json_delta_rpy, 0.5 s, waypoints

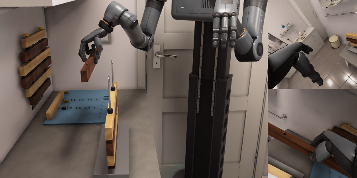R 542 -285 346, 20 13 -97, 56 -83 0, 16, tips 17 30 123, 25 63 124, 6 63 124, -13 42 57. L 509 217 464, 0 0 -100, -94 -33 0, 96, tips 17 13 122, 29 -106 123, 6 -107 125, -18 -107 121. Camera 1424 490 627, -79 -51 -33, -54 84 -2

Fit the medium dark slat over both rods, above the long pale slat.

{"right": {"position": {"x": 60.9, "y": 140.0, "z": 61.0}, "rotation": {"roll": 0.2, "pitch": -0.4, "yaw": -0.1}, "grip": 0.01, "thumb": {"thumb_x": 2.9, "thumb_y": 23.6, "thumb_z": -8.7}, "index": {"index_x": -1.0, "index_y": -13.7, "index_z": -4.8}, "middle": {"middle_x": 0.0, "middle_y": -13.4, "middle_z": -5.9}, "ring": {"ring_x": 0.2, "ring_y": -0.8, "ring_z": 0.4}}, "left": {"position": {"x": -0.4, "y": -0.2, "z": 0.3}}}
